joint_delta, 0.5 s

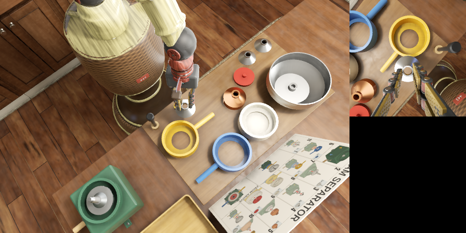R joints -13 19 4 132 -22 22 -105, 454 46 144, 12 -11 -99, -67 -74 0, 25. Torso joints 193. Camera 764 -96 939, -34 10 -94, 54 83 -11

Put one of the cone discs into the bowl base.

R676492467440551592425492
